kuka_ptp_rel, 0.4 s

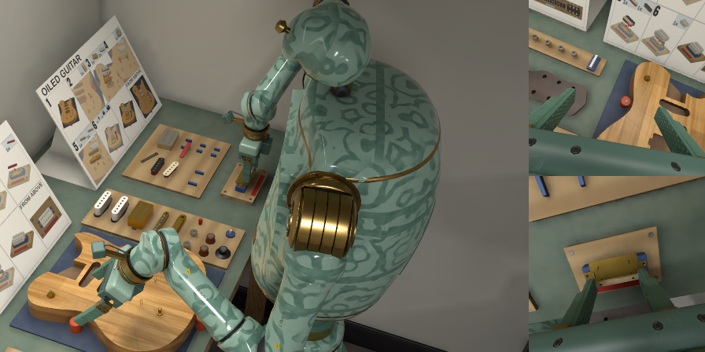R joints -8 89 -46 125 62 -55 79, 192 -408 49, 1 0 -100, -19 -98 0, 57. L joints 4 11 -20 124 26 -101 53, 446 181 156, 65 0 -76, 0 -100 -1, 110. Torso joints 445. Base. Camera 125 1158 1341, 1 -77 -64, -99 -11 11

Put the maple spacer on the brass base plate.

R: PTP_REL {A1 -0.02, A2 -0.66, A3 -0.04, A4 -0.51, A5 -0.21, A6 -0.15, A7 -0.19}
R: GRIP(47.2)
